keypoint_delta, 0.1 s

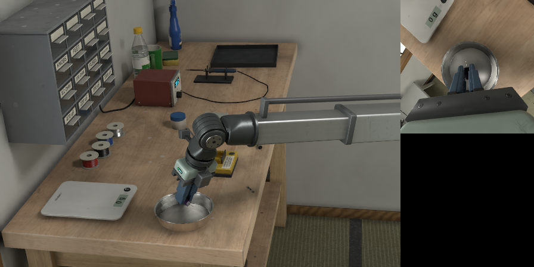R -91 863 1417, -33 91 23, 77 12 62, 13. Camera 932, -3 44 90, 100 6 0

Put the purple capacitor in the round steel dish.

R498511500504501503498499498
